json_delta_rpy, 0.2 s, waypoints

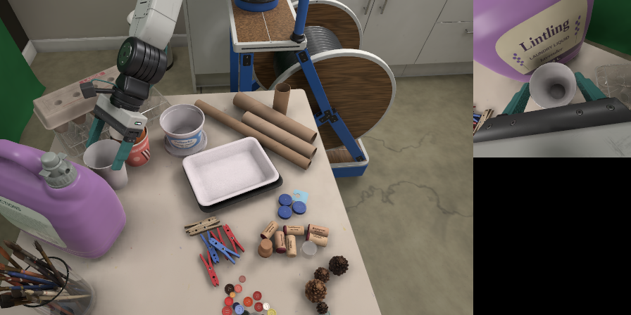R 675 709 110, 49 48 -73, 70 -71 0, 87. Camera 424 1192 666, -6 -63 -78, -100 9 1

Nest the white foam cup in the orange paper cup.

{"arm": {"position": {"x": 0.1, "y": 0.1, "z": -0.2}, "rotation": {"roll": 0.0, "pitch": 0.0, "yaw": 0.1}, "grip": 0.76}}
